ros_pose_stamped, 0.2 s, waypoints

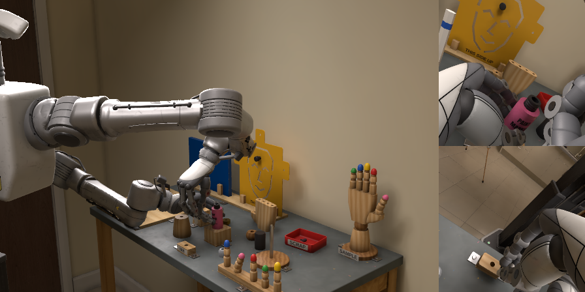R 350 -432 937, 1 0 -100, -92 39 -1, 0, tips 17 41 134, 25 55 135, 7 59 135, -11 44 64. L 423 -455 893, -7 -90 -43, -100 8 0, 24, tips 15 -29 133, 27 -69 135, 6 -69 135, -11 -47 60. Base. Camera -908 -1233 1521, 84 48 -25, 49 -87 -2
right_pose: {position: {x: 0.3496, y: -0.4320, z: 0.9367}, orientation: {x: -0.553, y: 0.833, z: 0.000, w: 0.005}}
right_gripper: {position: 0.0000}
right_thumb: {thumb_x: 0.0170, thumb_y: 0.0409, thumb_z: 0.1340}
right_index: {index_x: 0.0249, index_y: 0.0552, index_z: 0.1352}
right_middle: {middle_x: 0.0065, middle_y: 0.0588, middle_z: 0.1353}
right_ring: {ring_x: -0.0109, ring_y: 0.0437, ring_z: 0.0643}
left_pose: {position: {x: 0.4228, y: -0.4549, z: 0.8927}, orientation: {x: 0.572, y: -0.621, z: 0.364, w: 0.394}}
left_gripper: {position: 0.0242}
left_thumb: {thumb_x: 0.0150, thumb_y: -0.0288, thumb_z: 0.1335}
left_index: {index_x: 0.0267, index_y: -0.0690, index_z: 0.1350}
left_middle: {middle_x: 0.0063, middle_y: -0.0694, middle_z: 0.1350}
left_ring: {ring_x: -0.0111, ring_y: -0.0469, ring_z: 0.0601}
base: {forward: 0.0000, left: 0.0000, turn_left: 0.000}

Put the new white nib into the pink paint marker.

right_pose: {position: {x: 0.3825, y: -0.4441, z: 0.9775}, orientation: {x: -0.644, y: 0.765, z: 0.000, w: 0.000}}
right_gripper: {position: 0.0005}
right_thumb: {thumb_x: 0.0175, thumb_y: 0.0456, thumb_z: 0.1326}
right_index: {index_x: 0.0243, index_y: 0.0530, index_z: 0.1345}
right_middle: {middle_x: 0.0065, middle_y: 0.0551, middle_z: 0.1332}
right_ring: {ring_x: -0.0109, ring_y: 0.0445, ring_z: 0.0627}
left_pose: {position: {x: 0.4227, y: -0.4552, z: 0.8928}, orientation: {x: 0.572, y: -0.620, z: 0.364, w: 0.394}}
left_gripper: {position: 0.0096}
left_thumb: {thumb_x: 0.0130, thumb_y: -0.0728, thumb_z: 0.1135}
left_index: {index_x: 0.0221, index_y: -0.0443, index_z: 0.1241}
left_middle: {middle_x: 0.0060, middle_y: -0.0494, middle_z: 0.1258}
left_ring: {ring_x: -0.0109, ring_y: -0.0466, ring_z: 0.0603}
base: {forward: 0.0001, left: 0.0001, turn_left: 0.000}
